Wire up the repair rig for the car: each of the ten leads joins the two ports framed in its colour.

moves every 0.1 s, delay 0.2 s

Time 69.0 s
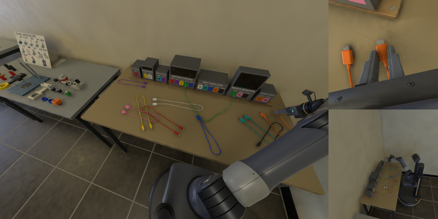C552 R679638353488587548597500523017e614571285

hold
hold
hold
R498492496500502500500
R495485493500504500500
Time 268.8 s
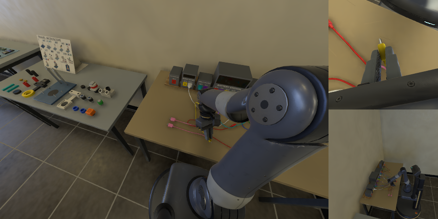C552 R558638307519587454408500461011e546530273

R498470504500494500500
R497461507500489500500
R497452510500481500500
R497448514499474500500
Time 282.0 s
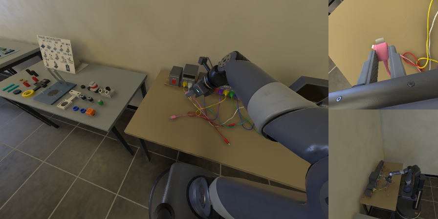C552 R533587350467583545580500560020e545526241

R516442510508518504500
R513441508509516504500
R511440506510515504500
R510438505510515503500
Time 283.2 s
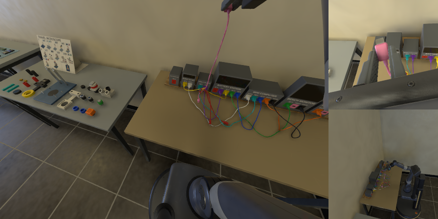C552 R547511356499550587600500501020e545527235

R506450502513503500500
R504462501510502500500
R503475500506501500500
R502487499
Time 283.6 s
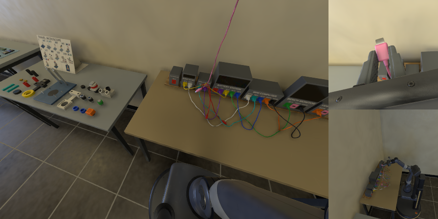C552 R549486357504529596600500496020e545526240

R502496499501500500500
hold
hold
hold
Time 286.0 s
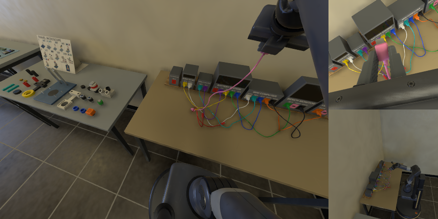C552 R577543329550567555574500433020e543531218

R530548474495522506500
R531548474495522507500
R531547475496522507500
R531546475497522507500
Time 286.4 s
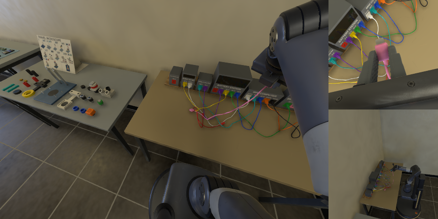C552 R592567317557577528544500410020e538531219

R531545476498522507500
R528541478498519507500
R524536481499516506500
R518526486500511504500
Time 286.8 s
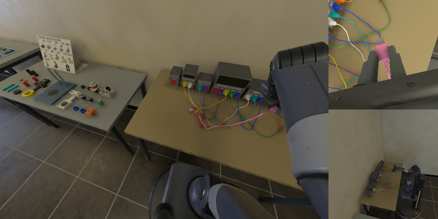C552 R605587306553584507514500401020e535529228

R512517491500506502500
R506508495500503501500
hold
hold
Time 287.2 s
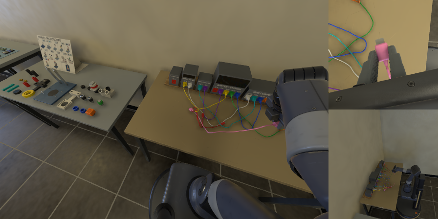C552 R611595302550586501502500400020e536528233

hold
hold
R501506499
R501514498499502500500
R502524497499504500500
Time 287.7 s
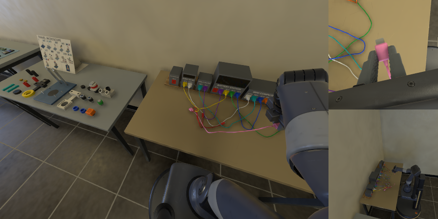C552 R611597301550586501501500400020e536528233

R502533496500505500500
R503541494501506500500
R503548493500507500500
R503551493500508500500
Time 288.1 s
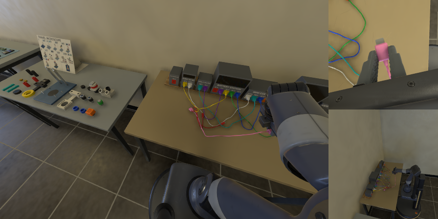C552 R612613300550586496493500400020e539527238

R502552493500508500500
R501549495500505500500
R501545497500503501500
R500537498
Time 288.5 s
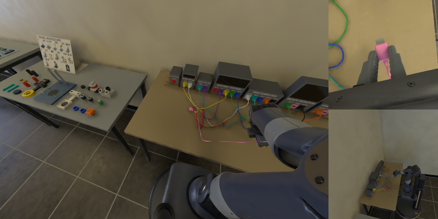C552 R613635297550586491483499401020e548526251

R500528498501500500500
R500518499
R500510500500500500511
hold
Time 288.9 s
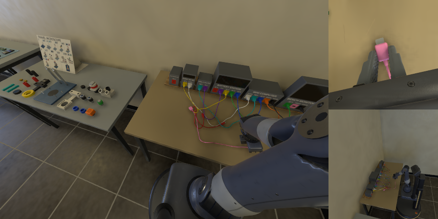C552 R613645297549587491482500402020e555528261

R500501499
hold
R500498500
R500492500
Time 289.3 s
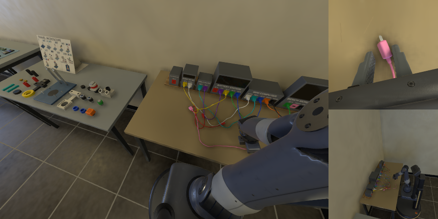C552 R613647297549587491482500402031e556528262

R501485500
R501477500
R500472500
R500481500
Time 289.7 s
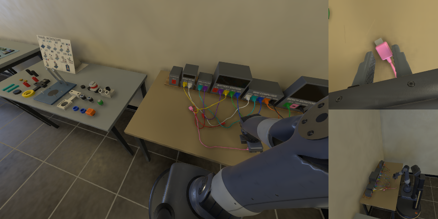C552 R613639297549587491482500402031e552527257

R500493500
R501499500
hold
R500499500500500500497
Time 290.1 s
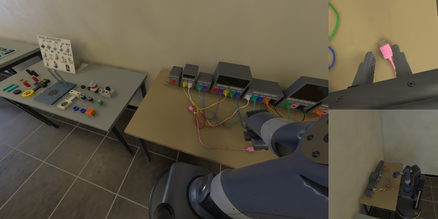C552 R613635297549587491482500402031e549526253

R496494503501497500500
R490488507501494501500
R481483515500488503500
R474480523500481504500
R470483528500475505500
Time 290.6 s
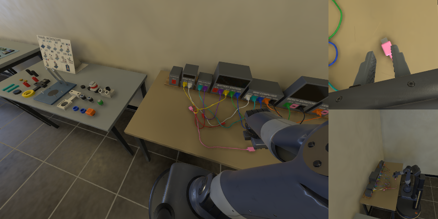C552 R609631300548588496492500400028e546526248

R468488530499471507500
R469492530498470508500
R470495529498470507500
R470498529497470507500
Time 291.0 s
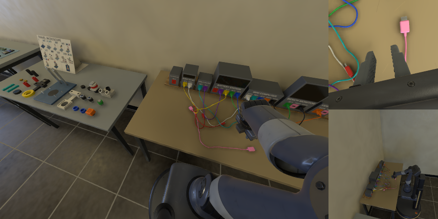C552 R597625311540591511527500404028e542526241

R470499529496470507500
R471500528495470506500
R471501528495470505500
R471502528494470505500
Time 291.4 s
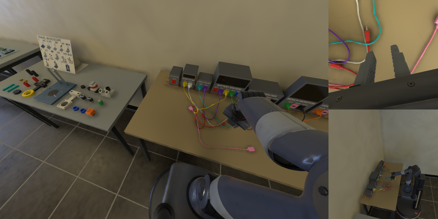C552 R584624324524595520566499425028e544526245

R472502527494470504500
R472502526494470504500
R472502526493471503500
R473503526493471502500
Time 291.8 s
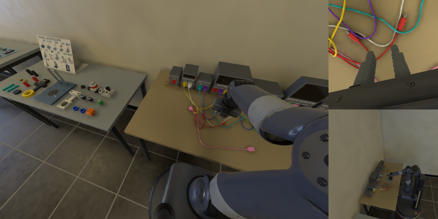C552 R571625336509598519593499462028e547527255

R474505526493470501500
R473507527493470500500
R472510529493472500500
R472514530494478499500
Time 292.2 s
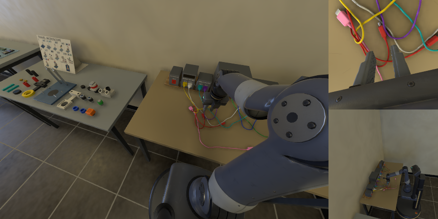C552 R557627349500600508599499512028e548529271

R474517529496485499500
R481515522497492499500
R489512514499496500500
R495506507500498500500
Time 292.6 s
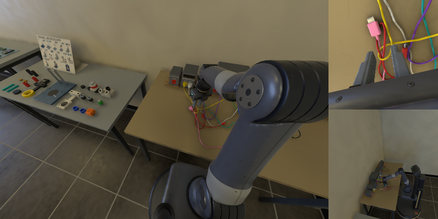C552 R546633361500600500593500536028e546535287

hold
hold
hold
hold
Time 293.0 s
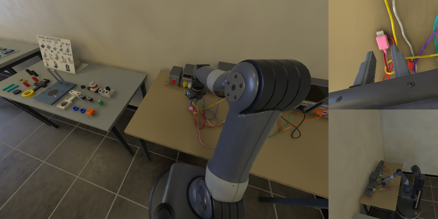C552 R545635363500600500592500538028e545537289

hold
R501499499
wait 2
R497500504500501500500
R492501510500502501500
R489504514
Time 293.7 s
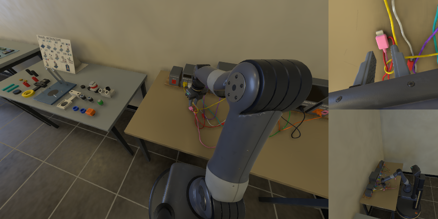C552 R545635364500600500593500537028e545537290

R490508515
R493513512
R496518507
R499518502
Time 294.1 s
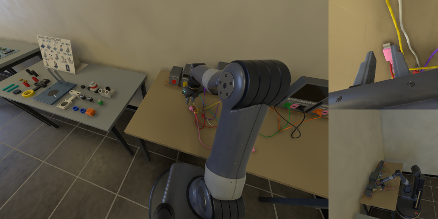C552 R540640370500600500593500536028e544540296

R500516499
R502513499
R503509500
R505504499
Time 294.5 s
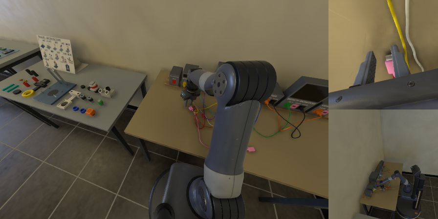C552 R540646371500600500593500536028e543543300

R506501497
R505500495
R504499492
R503499491
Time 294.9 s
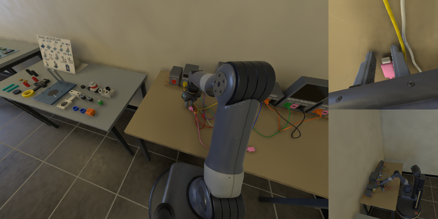C552 R542647370500600500593500536028e544543300

R503499491
R503499493
R503499495
hold
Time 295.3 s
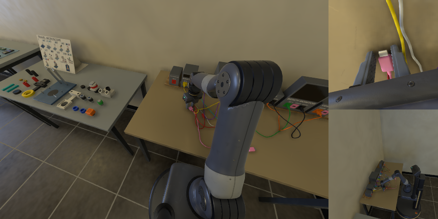C552 R543647367500600500593500536028e545541297

hold
R500499499500500500472
hold
hold
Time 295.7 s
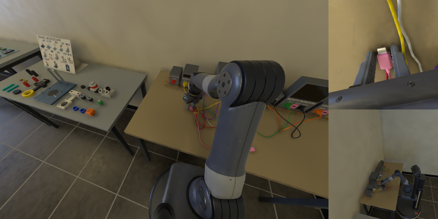C552 R544647366500600500593500536022e545541297

hold
hold
hold
R499499499500495500500
R498498500500490500500
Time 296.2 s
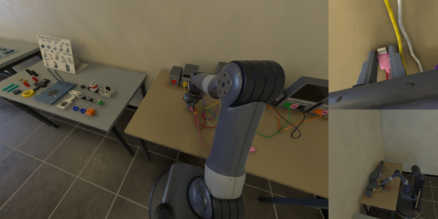C552 R544647366500600500593500536021e545541297

R496497501500486500500
R496497501500483500500
R496498500500482500500
R496499500500482500500
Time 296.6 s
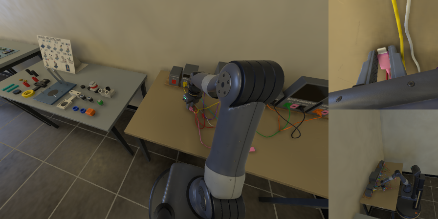C552 R542647367500600500586500551021e544541297

R497499499500482500500
R499499498500482500500
R501499497500483500500
R503500496500486500500
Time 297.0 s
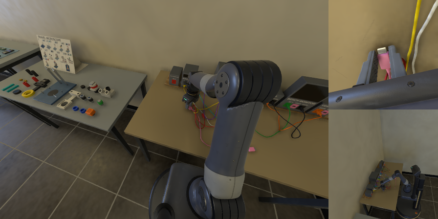C552 R541646367500600500569500573021e543541297

R506500495500492500500
R508499494
R508499494
R508499494
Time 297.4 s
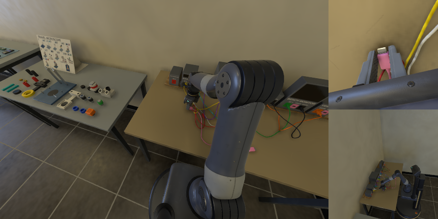C552 R542647365500600500555500583021e544540296

R507499494
R506499495
hold
hold
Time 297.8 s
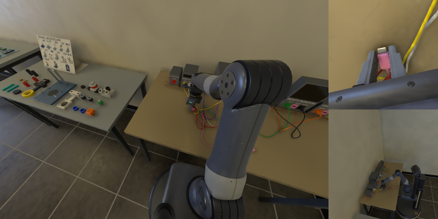C552 R545646363500600500555500583021e545539294

hold
R500499500498500497500
R500499500496499494500
R500499500495499491500
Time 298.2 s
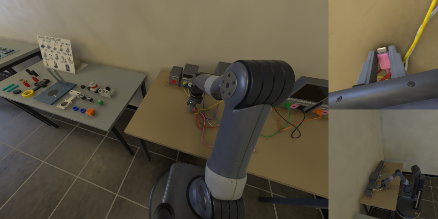C552 R546646363501600499555500583021e545540295

R501498499494500490500
R503498498496500494500
R505499496
R507499495
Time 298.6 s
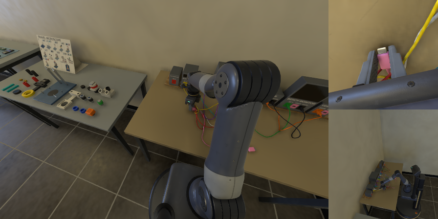C552 R546646363513599491555500584021e542542298

R506499495
R504500496
hold
R501499499
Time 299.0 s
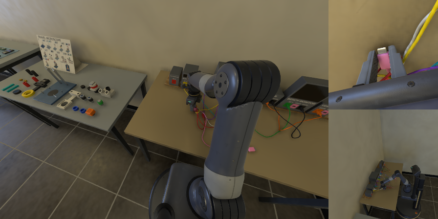C552 R548646362514599491555500584021e543541297

hold
hold
R502500498500501499500
R504500496
R504501496501501502500
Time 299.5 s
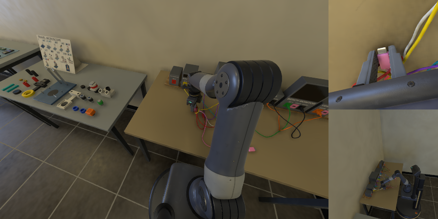C552 R548646361514599491555500583021e543541297

R503501497502500504500
R502502499503500505500
R501503499504500506510
R500502499503500504506
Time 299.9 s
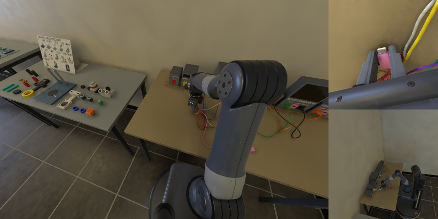C552 R550647361509599494555500583021e545540295

hold
hold
hold
R497499501
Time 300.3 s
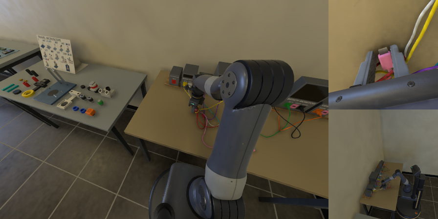C552 R549647361506600496555499583027e546540295

R493499503
R490498506
R488496508
R489489507
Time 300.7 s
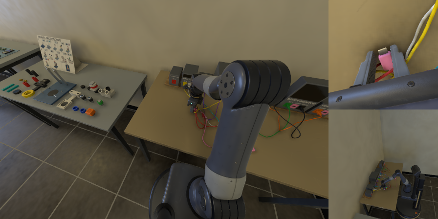C552 R546647363506600496555500583027e544540296

R492481505
R497474502
R500471500
R501470500
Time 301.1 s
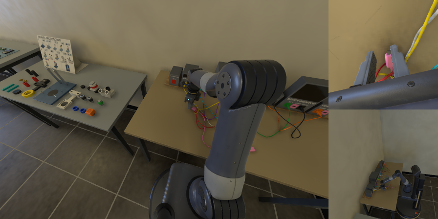C552 R543640365506600496555500583027e543539294

R500472500
R500483499
hold
hold
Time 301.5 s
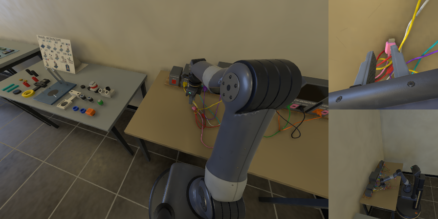C552 R543629365506600496555499583027e543537290

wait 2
R501499494500504501495
R501499489501509502500
R500498484502514502500
R500498480502519503500
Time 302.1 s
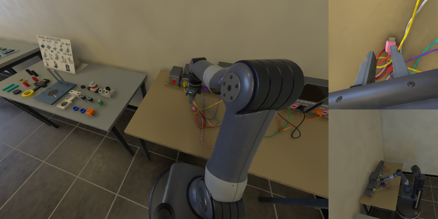C552 R543629363505600496561500580022e544536288

R501498477504523503500
R502498474505527503500
R502498473505528503500
R503499473505529503500
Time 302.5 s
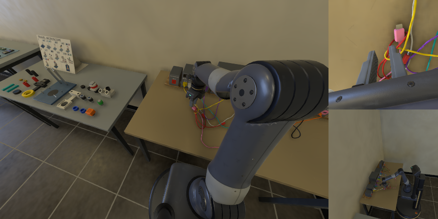C552 R543629355500600500580500559022e545532278

R505499470505529502500
R508499466505528501500
R514501458505528501500
R519505452504528500500
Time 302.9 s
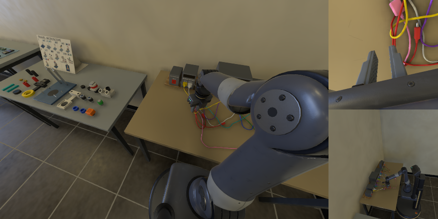C552 R545628340499600509599500514022e545527262

R521513453503525500500
R519521460502521500500
R513526475501514499500
R507528488500507499500
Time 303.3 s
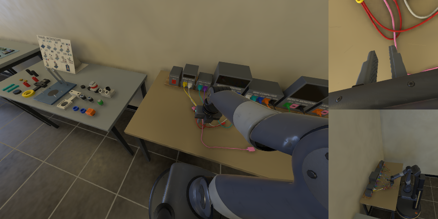C552 R553634321503599514597501477022e545526246

R502524496499503500500
R501518499
R500514499
R500511500
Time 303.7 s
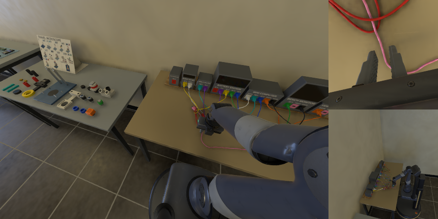C552 R555645318504599514595500470022e546526252

R500507500
R501503500500500500478
R501501500
hold
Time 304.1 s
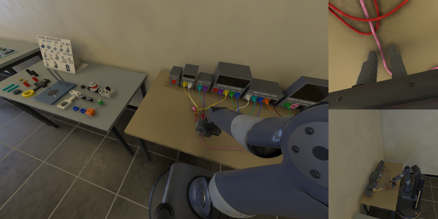C552 R555648318504599514595500470021e546527255

hold
R500499499
R500495499
R500492500
